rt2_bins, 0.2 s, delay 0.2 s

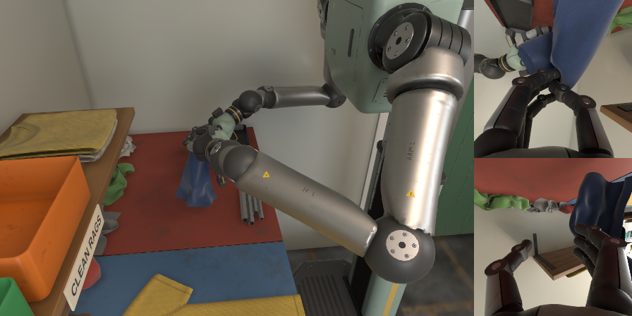R 518 -91 964, 78 50 -37, -54 84 -1, 69, tips 0 -44 145, 23 43 147, 0 43 147, -23 42 147. L 489 25 1052, 27 -91 -32, 96 29 -1, 0, tips 0 2 143, 23 2 143, 0 -13 148, -23 2 143. Base. Camera 444 830 1511, -5 -84 -54, -100 7 -3

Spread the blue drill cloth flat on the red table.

0 128 128 128 128 128 128 114 128 128 128 128 128 128 128 128 128 128 128 128 139 126 137 128 128 138 255 128 128 128 128 128 128 128 128 128 128 128 128 128 128 128
